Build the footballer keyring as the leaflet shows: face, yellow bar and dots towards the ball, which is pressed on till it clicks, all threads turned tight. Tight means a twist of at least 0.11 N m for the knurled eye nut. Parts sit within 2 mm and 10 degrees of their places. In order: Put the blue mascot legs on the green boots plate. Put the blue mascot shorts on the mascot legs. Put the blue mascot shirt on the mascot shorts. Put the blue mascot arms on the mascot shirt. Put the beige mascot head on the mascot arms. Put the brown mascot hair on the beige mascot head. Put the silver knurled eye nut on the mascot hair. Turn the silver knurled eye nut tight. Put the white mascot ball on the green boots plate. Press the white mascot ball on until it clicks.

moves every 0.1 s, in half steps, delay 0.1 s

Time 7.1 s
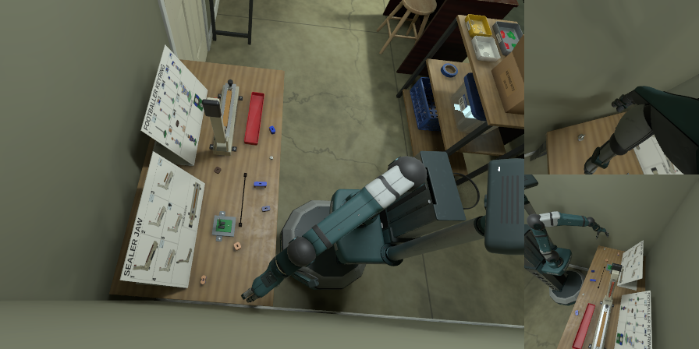C566 R521743264500600500416500445096t515488623i521606624m504606625e616674331

hold
R500498500
R500492500e500492500
R500484500e500484500
R500478500e500476500
R500472500e500470500
R500464500e500462500
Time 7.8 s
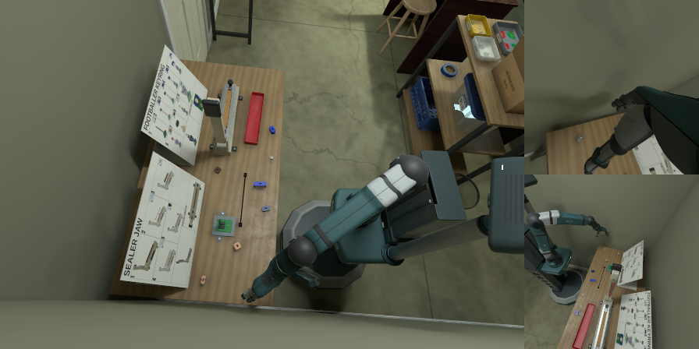C566 R521739264500600500416500445096t515488623i521606624m504606625e616669331

R501456503e500458500
R499450502e502456501
R500446500e502456501
R500450500e502456501
R500456500e500456500
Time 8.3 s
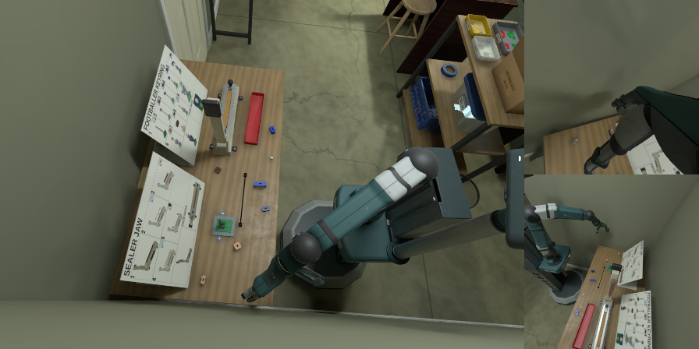C566 R521728264500600500416500445096t515488623i521606624m504606625e616660331

R500458500e500458500
R500458500e500458500
R500456500e500458500
R500458500e500458500
R500458500e500458500
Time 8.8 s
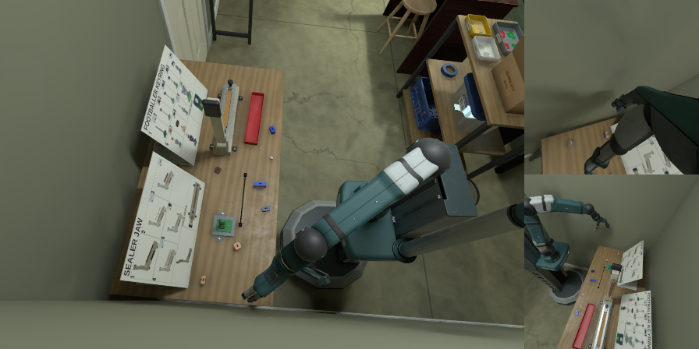C566 R521716264500600500416500445096t515488623i521606624m504606625e616649331

R500460500e500458500
R500456500e500458500
R500458500e500458500
R500460500e500458500
R500462500e500458500
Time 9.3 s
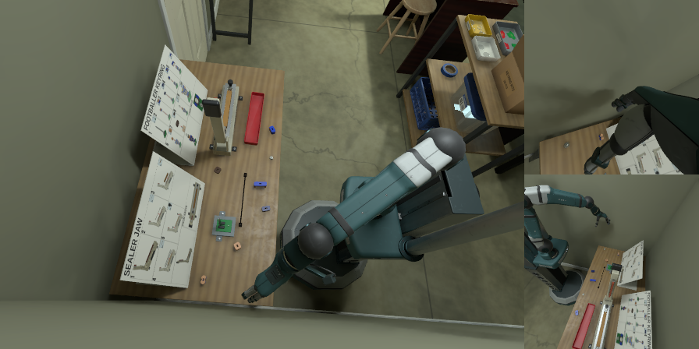C566 R521705264500600500416500445096t515488623i521606624m504606625e616637331

R500458500e500458500
R499456502e500458500
R499458502e500458500
R500458500e500458500
R500458500e500458500
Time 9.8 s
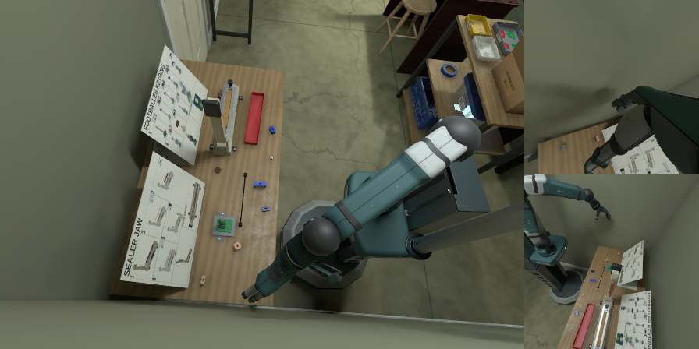C566 R521694264500600500416500445096t515488623i521606624m504606625e616626331

R500456500e500458500
R500460500e500458500
R500460500e500458500
R500458500e500458500
R500458500e500458500
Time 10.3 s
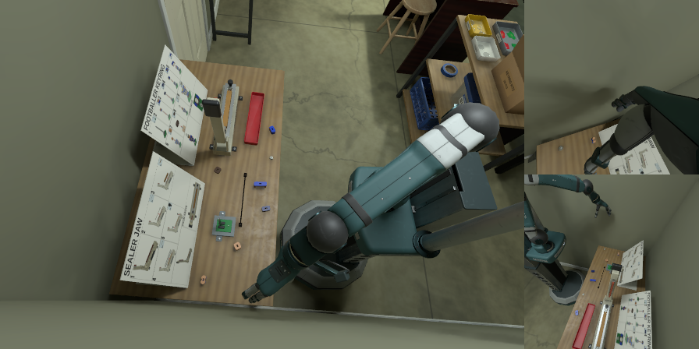C566 R521683264500600500416500445096t515488623i521606624m504606625e616615331

R502456501e500458500
R502456501e502458501
R500458500e500458500
R500458500e500458500
R500460500e500458500
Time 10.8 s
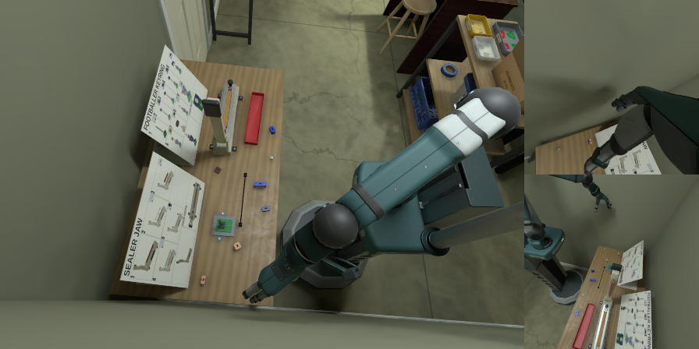C566 R521670264500600500416500445096t515488623i521606624m504606625e616602331

R500458500e500458500
R499462502e498458499
R499466502e498458499
R500474500e498464499
R500482500e498476499
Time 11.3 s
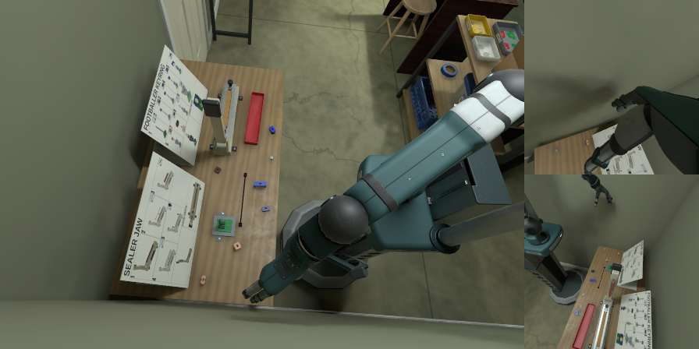C566 R521661264500600500416500445096t515488623i521606624m504606625e616593331

R500490500e500488500
hold
hold
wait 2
B500500499
B500500494
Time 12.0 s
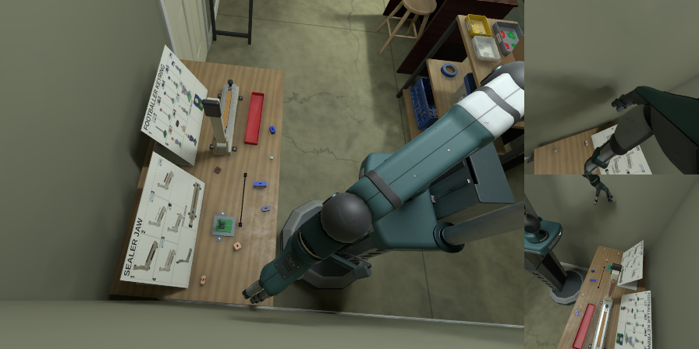C566 R521658264500600500416500445096t515488623i521606624m504606625e616589331

B500500486
B500500478
R499500502 B500500470
B500500463
B500500456
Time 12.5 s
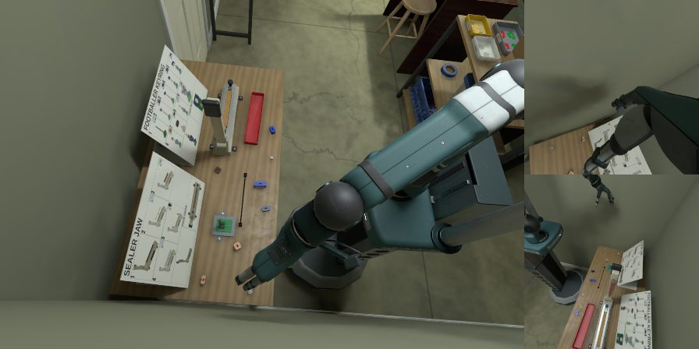C566 R517658271500600500413500450096t515488623i521606624m504606625e615589332

R501500503 B500500450
B500500443
B500500438
B500500433
B500500428
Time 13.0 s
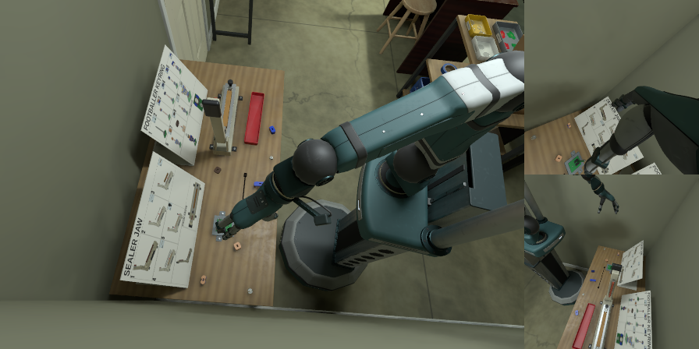C566 R506658299500600500405500470096t515488623i521606624m504606625e615589338

R499498502 B500500424
B500500421
B500500418
B500500416
B500500415
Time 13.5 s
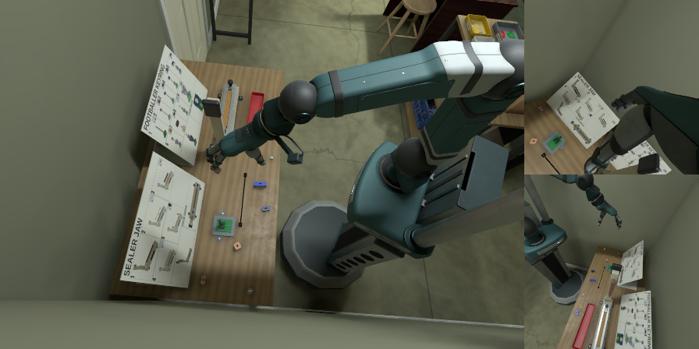C566 R501658339500600500400500499096t515488623i521606624m504606625e617589345

B500500414
B500500414
B500500416
R502500501 B500500417
B500500419
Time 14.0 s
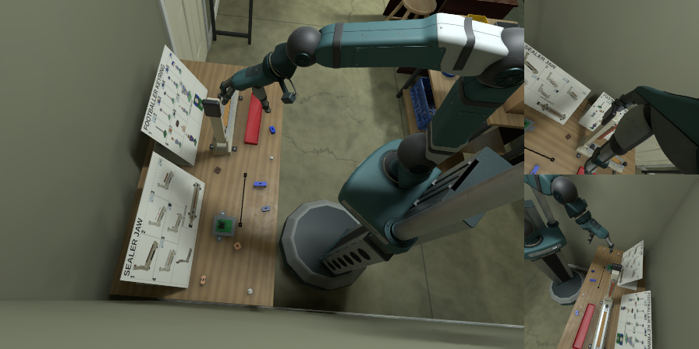C566 R507658378500600500404500527096t515488623i521606624m504606625e620589351

B500500422
B500500427
B500500431
R500500500 B500500435
B500500440
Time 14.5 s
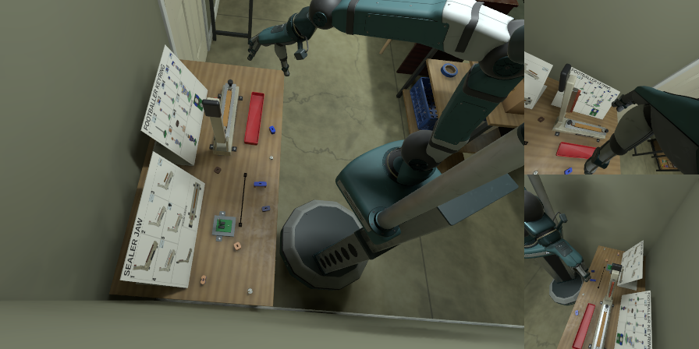C566 R526658416500600500416500555096t515488623i521606624m504606625e626589356

B500500447
B500500454
B500500460
B500500467
R500500500 B500500475
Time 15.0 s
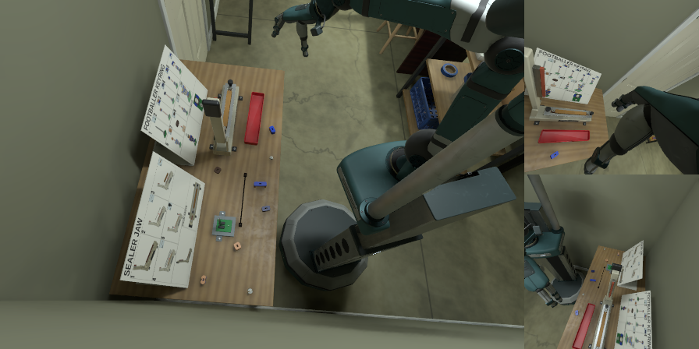C566 R542658435500600500428500569096t515488623i521606624m504606625e629589358

B500500483
R499500497 B500500490
B503500497
B513500500
B527500501
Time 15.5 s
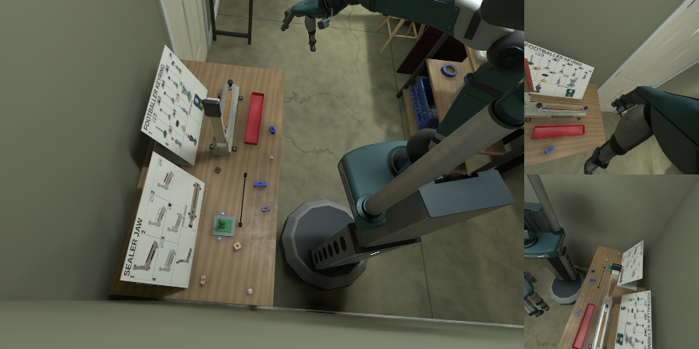C566 R546658439500600500431500572096t515488623i521606624m504606625e630589359

B541500501
B551500501
B558500500
B560500500
B557500500
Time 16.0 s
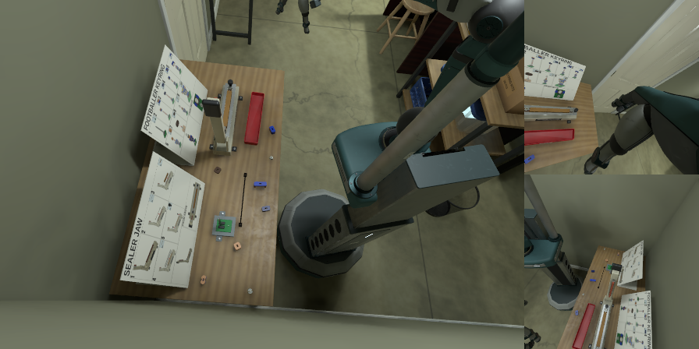C566 R542658464500600500431500572096t515488623i521606624m504606625e625589387

B549500501
B538500500
B525500500
B510500501
B501500505
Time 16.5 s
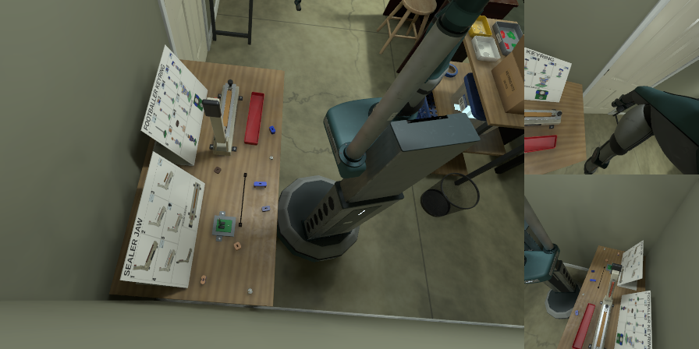C566 R538659484500600499431500572096t515488623i521606624m504606625e622589403

B499500512
B500500521
R498502503 B500500530
B500500538
R499498497 B500500546
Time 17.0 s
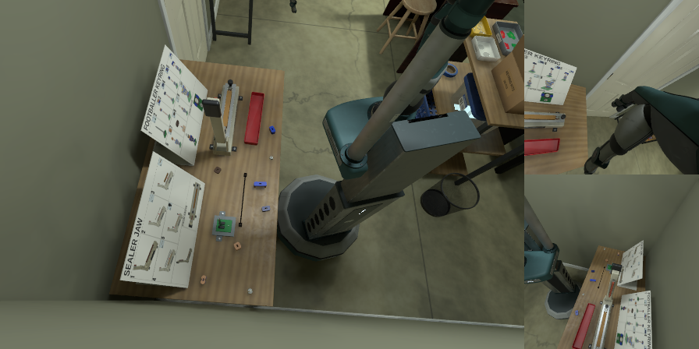C566 R531659477500600499426500567096t515488623i521606624m504606625e620589403

R499498497 B500500553
B500500559
B500500565
B500500570
B500500575
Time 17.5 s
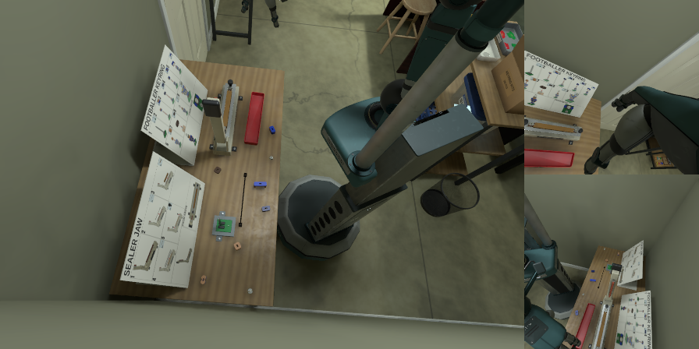C566 R515658457500600499414500552096t515488623i521606624m504606625e617589401

B500500578
R500500500 B500500581
B500500583
B500500585
B500500585
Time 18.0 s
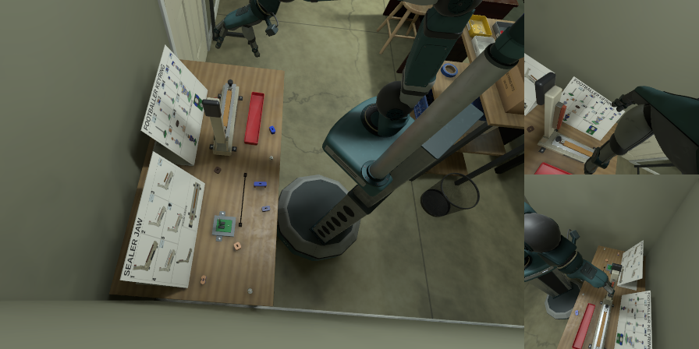C566 R498658420500600499403500525096t515488623i521606624m504606625e612589396

B500500584
B500500582
B500500581
B500500578
B500500573
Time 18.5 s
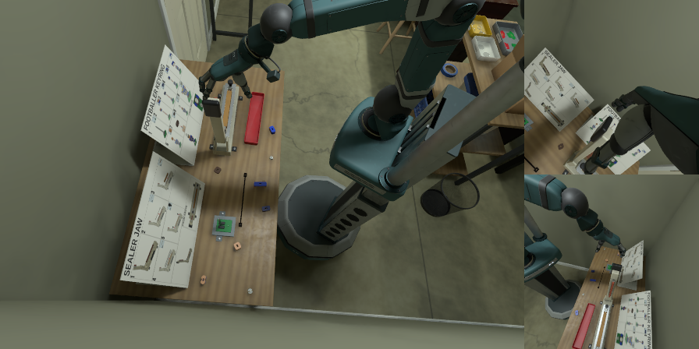C566 R493658378500600499400500494096t515488623i521606624m504606625e609589389

B500500568
B500500563
B500500557
B500500550
B500500542
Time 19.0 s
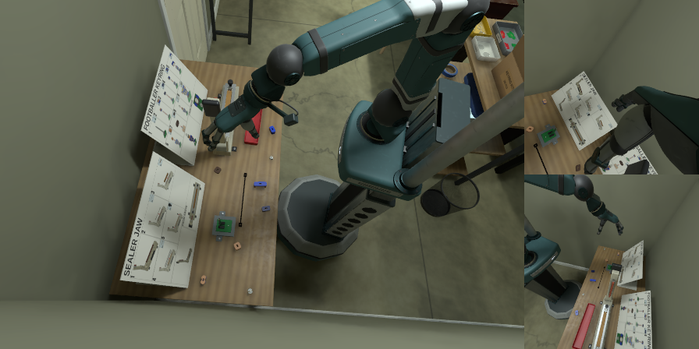C566 R499658344500600500405500470096t515488623i521606624m504606625e608589383

B500500535
R499500502 B500500527
B500500518
B500500509
R501500503
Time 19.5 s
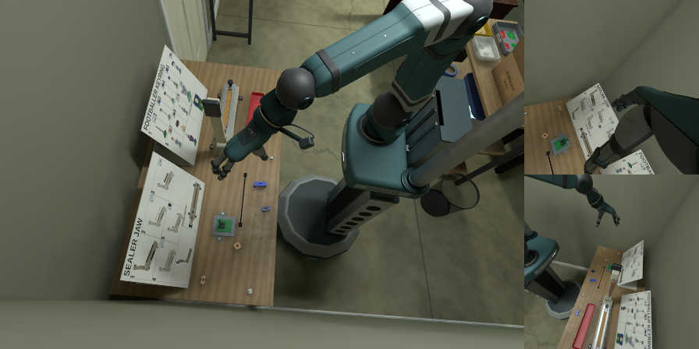C566 R504658328500600500409500459096t515488623i521606624m504606625e608589380

hold
hold
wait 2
Ri499500500m500493500
Ri497500500m500467494
Ri495500500m501444473
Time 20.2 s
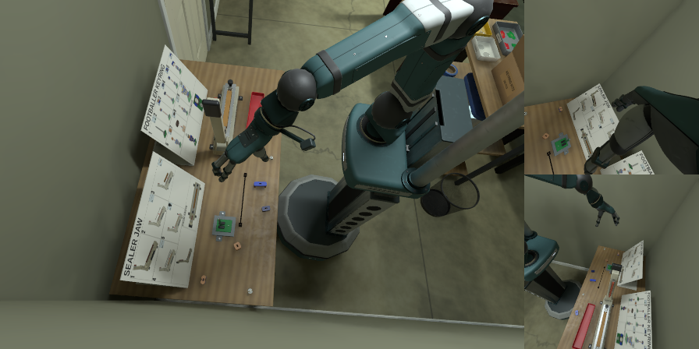C566 R504658328500600500409500458096t515488623i521606624m504605625e608589380

Ri495500500m502448456
Rm502470460
Rm501491477
Rm500497491
Rm500500494
